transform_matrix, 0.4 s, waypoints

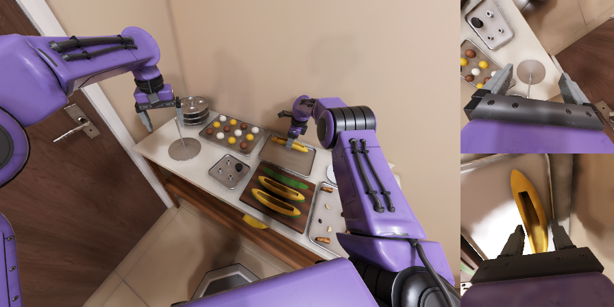R 625 -449 29, 1 0 -100, 74 -67 1, 54. L 582 99 271, 0 0 -100, 0 100 0, 94. Base. Camera 127 -18 591, 65 -15 -75, -22 -98 0
right matrix: 0.674 0.738 0.008 0.625 0.738 -0.674 0.000 -0.449 0.005 0.006 -1.000 0.029; gripper: 0.054
left matrix: -1.000 0.000 0.000 0.582 0.000 1.000 0.000 0.099 0.000 0.000 -1.000 0.271; gripper: 0.094
base: 0.000 0.000 0.000

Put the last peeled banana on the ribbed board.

right matrix: 0.674 0.739 0.010 0.625 0.739 -0.674 -0.001 -0.449 0.006 0.008 -1.000 0.028; gripper: 0.038
